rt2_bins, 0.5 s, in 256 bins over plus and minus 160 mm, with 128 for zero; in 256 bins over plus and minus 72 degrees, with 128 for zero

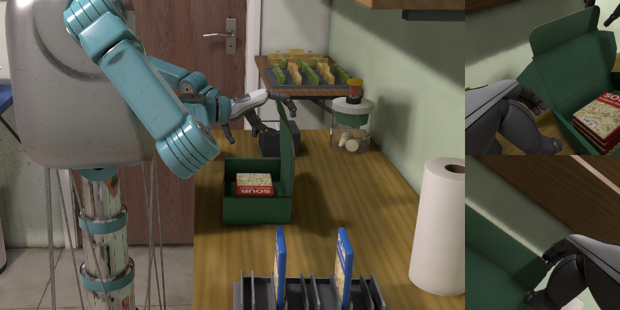R 441 -110 269, 78 3 -63, 63 -12 77, 52, tips 15 14 124, 20 84 125, 4 79 125. L 412 176 132, 21 -45 -87, -89 28 -36, 54, tips 15 -12 125, 21 -81 125, 4 -81 125. Base. Camera 62 -1384 702, 19 91 -37, 98 -20 1

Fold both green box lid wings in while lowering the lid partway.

0 134 70 117 129 144 127 111 128 128 128 128 127 128 128 128 128 177 143 159 135 103 144 111 128 128 128 128 128 128 128 128 128 128 128 128
